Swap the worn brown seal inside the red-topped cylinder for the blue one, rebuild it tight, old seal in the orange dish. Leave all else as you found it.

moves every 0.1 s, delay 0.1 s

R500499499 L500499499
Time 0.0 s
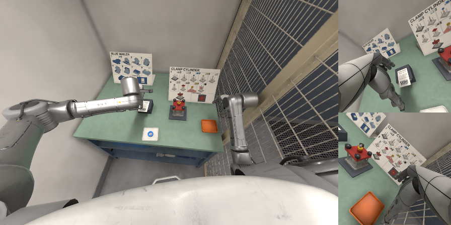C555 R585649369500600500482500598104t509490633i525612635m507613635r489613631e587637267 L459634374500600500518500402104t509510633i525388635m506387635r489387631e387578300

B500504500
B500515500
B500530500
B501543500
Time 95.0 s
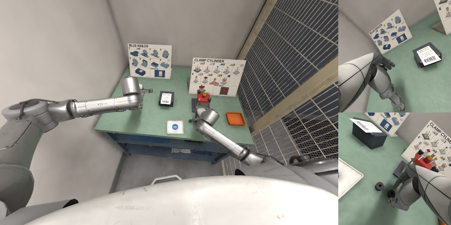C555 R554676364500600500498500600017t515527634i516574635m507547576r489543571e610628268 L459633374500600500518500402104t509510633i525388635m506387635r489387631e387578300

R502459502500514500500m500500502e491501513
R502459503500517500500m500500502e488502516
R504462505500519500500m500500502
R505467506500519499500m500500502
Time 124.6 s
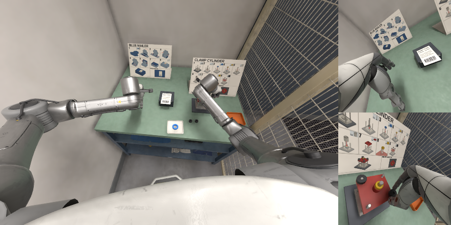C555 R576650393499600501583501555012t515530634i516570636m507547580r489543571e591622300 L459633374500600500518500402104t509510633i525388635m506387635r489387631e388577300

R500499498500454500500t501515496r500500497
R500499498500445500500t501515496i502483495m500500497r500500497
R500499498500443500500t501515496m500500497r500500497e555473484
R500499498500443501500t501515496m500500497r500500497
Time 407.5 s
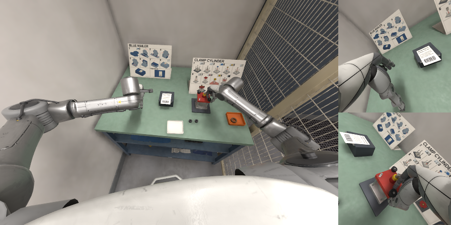C555 R576652394502600499452502588015t515528634i516572636m507547579r489543570e626602293 L458633374500600500518500402104t509510633i525388635m506387635r489387631e387578300

R500496500500465503500t501503500i500499499
R499497499500488502500t500499500i500496499
R499497499500513501500t500506498i501490497m500500499r500500499
R499498498500534500500t501513497i502484496m500500496r500500497
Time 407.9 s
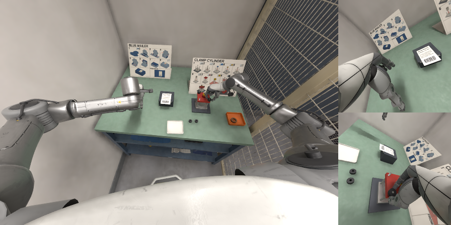C555 R576651394501600500417500556012t515531634i516570636m507547580r489544571e629591300 L458634373500600500518500402104t509510633i525388635m506387635r489387631e387578299

R499498498500546500500t501517495i503482494e490532480
R498498498501553500500t501516496m500500497r500500497
R498498499501557500500t501515495i503482494m500500497r500500497
R498498499501558499500t501515495m500500497r500500497
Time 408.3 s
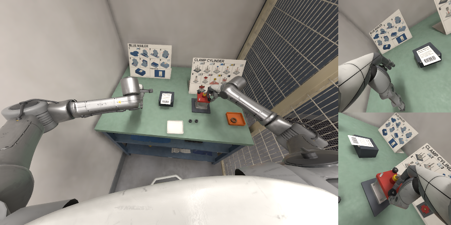C555 R576651394500600499463501593009t516532634i517568635m507548576r489544568e626603292 L458633374500600500518500402104t509510633i525388635m506387635r489387631e387578300

R499498499501558499500t501516495m500500497r500500497
R499498499501558498500t501517495m500500497r500501497
R499498500500558498500t501515496i501485495
R498498500500550498500t500507498i500493498m500500499r500499500
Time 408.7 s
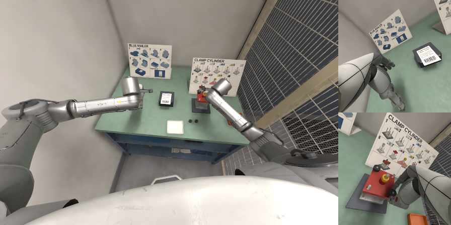C555 R577651394498600500544501590010t515531634i518567635m507548572r489544564e607619293 L459633374500600500518500402104t509510633i525388635m506387635r489387631e387578300

R498498499500538498500t500501500i500501500m500500502r500499502e459502524
R499498498499523498500t500501500
R500499498499510498500t500500499i500501500
hold
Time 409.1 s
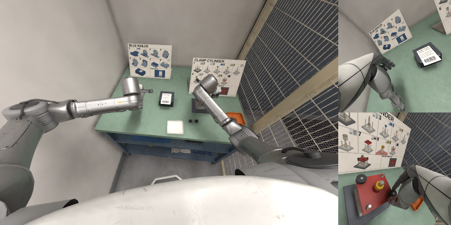C555 R576651394499600500585501553012t515530634i517569636m507548573r489543565e590622300 L459634374500600500518500402104t509510633i525388635m506387635r489387631e388578299

R500498499500501499500t500498500i500501500
R499498499t499497500i500503500
R499499499
R499499499500492500500t500499500i500503500m500500502r500500502
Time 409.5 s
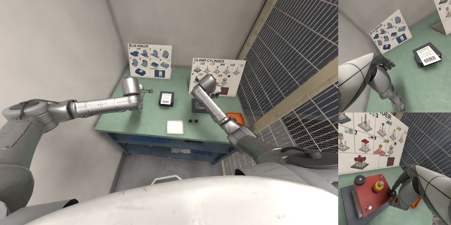C555 R576651394500600500586500550015t515528634i517571636m507548573r489544565e589622301 L459634374500600500518500402104t509510633i525388635m506387635r489387631e387578300

R500499499500482500500i499502500m500499504r500500504
R501499499500470500500m500499504r500500505
R501499498500458501500t500500501m500499503e544491481
R500499498500451501500m500500502r500500502
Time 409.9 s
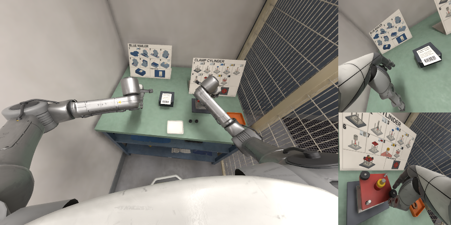C555 R576651394501600499571500570017t515527634i517574636m507547577r489543569e596622298 L459634374500600500518500402104t509510633i525388635m506387635r489387631e388578300

R500499498500449501500i500499500m500501503r500500501
R500498499501450502500t501503500i500495500m500501502r500500501
R500498499501450502500t501506500
R500497498500457502500i500494500
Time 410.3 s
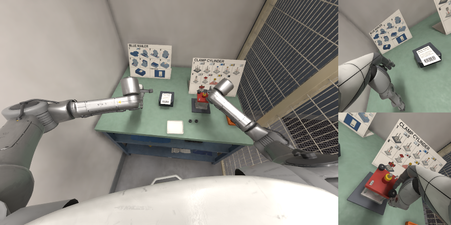C555 R576652394501600499508501600016t515528634i517573636m507547580r489543571e616614291 L459634374500600500518500402104t509510633i525388635m506387635r489387631e387578300

R500497498500468502500t500501500i500498500
R500497499501487502500t500506498i500493498m500500499r500500499
R500498500501509501500t501512496i502487495m500500496r500500497
R499498499500529501500t501517495i502484494
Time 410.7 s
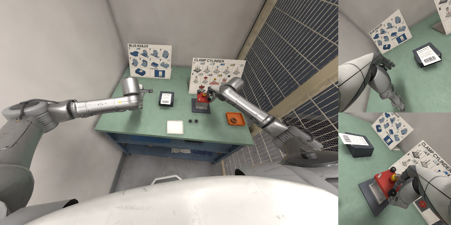C555 R576651394500600500465500594010t515531634i516569635m507547579r489543571e625605291 L458634374500600500518500402104t509510633i525388635m506387635r489387631e387578300

R498498499500542500500t501516495m500500497r500500497
R499498499500548500500t501517495i502485495m500500497r500500497e459531508
R498498499501551499500t501517495m500500497r500500497
R498498499500551498500t501517495m500500497r500500497
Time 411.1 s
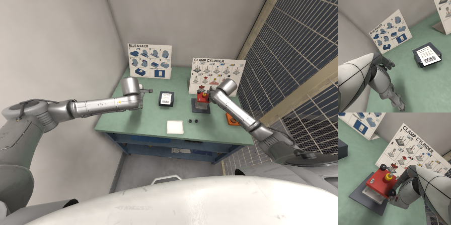C555 R576651394499600499516501599010t515531634i517567635m507547575r489544567e614615291 L458633374500600500518500402104t509510633i525388635m506387635r489387631e387578300

R498498500500551498500t501515496i502487496m500500498e446514526
R497498500500544499500t500507498i501494498m500500499r500500499
R497498500500533498500t500501500i500501500m500500502r500500502
R498499499500513498500t500499500m500500502
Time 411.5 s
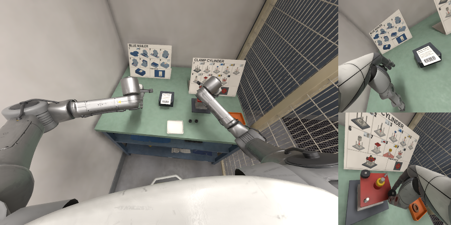C555 R577651394499600500576501565010t515531634i517567635m507548573r489544564e595622298 L459633374500600500518500402104t509510633i525388635m506387635r489387631e387578300

R500499498500491499500i500501500
R501499498500472500500t500499500
R501499498499458500500t500498500i500501500e543489483
R500499499500451500500i500501500
